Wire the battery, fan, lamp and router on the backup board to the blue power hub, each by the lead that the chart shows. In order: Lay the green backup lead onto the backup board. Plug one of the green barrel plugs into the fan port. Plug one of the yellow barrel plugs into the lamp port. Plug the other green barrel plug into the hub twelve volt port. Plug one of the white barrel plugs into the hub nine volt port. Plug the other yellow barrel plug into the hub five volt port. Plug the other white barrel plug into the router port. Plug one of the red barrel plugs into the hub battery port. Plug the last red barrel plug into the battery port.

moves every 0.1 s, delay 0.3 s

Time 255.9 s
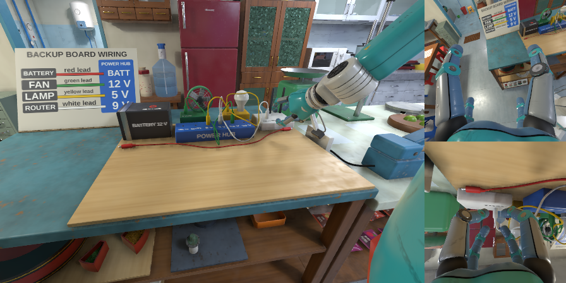C528 R553546386473559576418445514033t500477623i523500623m500523623r476500623e608456327 L386458213484550585582458540126t500573623i573500623m500427623r427500623e396489123 E456528

hold
R501499500
hold
Re497498502
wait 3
Re497497502
hold
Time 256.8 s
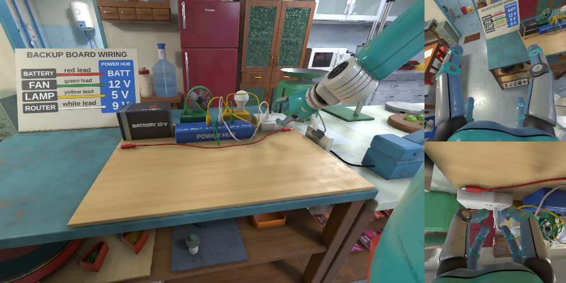C528 R553546386473559576418445514033t500477623i523500623m500523623r476500623e607456327 L386459213484550585582458540126t500573623i573500623m500427623r427500623e396490123 E456528

R499498500
Rt500496500i504500500m500504500r496500500e496498502
R501499498499498500500t500488500i512500500m500512500r488500500
R500497498499496500500t500480500i520500500m500520500r480500500
R502499495497492499500t500475500i526500500m500526500r475500500
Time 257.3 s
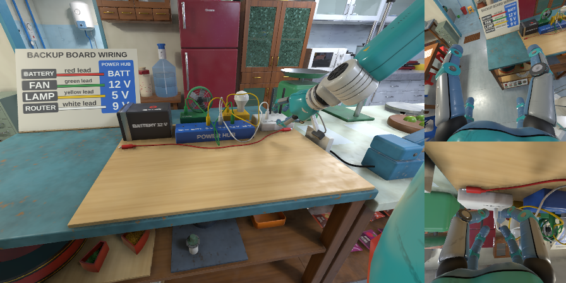C528 R554547386474559576418445514033t500477623i524500623m500523623r476500623e606456328 L386459213484550585582458540126t500573623i573500623m500427623r427500623e396490123 E456528

R502498493496488499500t500473500i528500500m500528500r472500500
R503497491495485498500t500477499i527500499m500527499r473500499
R503497491494483497500t500484499i518500499
R502497491494482497500t500491499m500510499r490500499
R502498491494483497500
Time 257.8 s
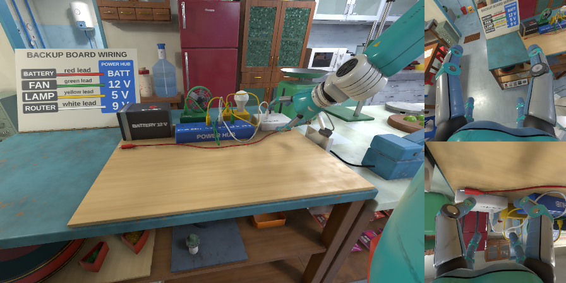C528 R554546383464563569416446504094t500446624i553500624m500553624r447500624e608453325 L386459213484550585582458540126t500573623i573500623m500427623r427500623e396490123 E456528

R502498494496488497500
R502499496497492498500
R500499497498494499500
R500499498499495499500
R503499499499496497500e506505495
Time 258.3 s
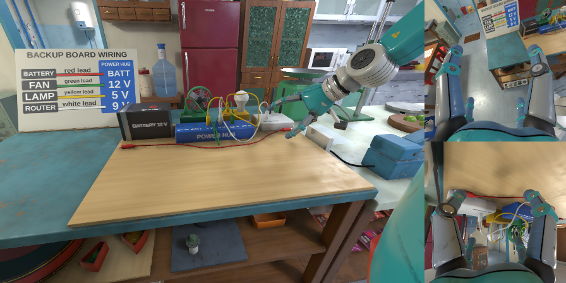C528 R554546379450571550414451485120t500433623i566500623m500566623r433500623e612450320 L386459213484550585582458540126t500573623i573500623m500427623r427500623e396490123 E456528

R503499499498495497500
R498499495497491499500e507509493
R498499493496486498500
R498498492496481497500
R500498494496481496500e495497505
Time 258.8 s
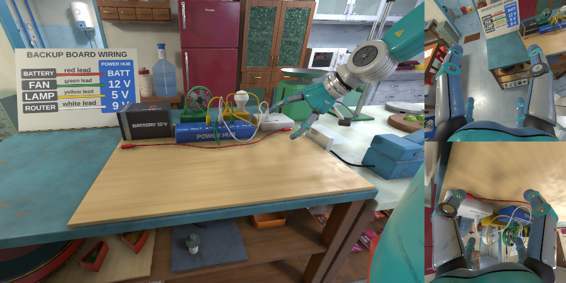C528 R555546378449575543414454478120t500433623i566500623m500566623r433500623e614452318 L386459213484550585582458540126t500573623i573500623m500427623r427500623e396490123 E456528

R501499495496482494500e491494510
R501499495497482494500e490495510
R501499496498482494500e491496510
R501500496497482493500
R500499497498482493500
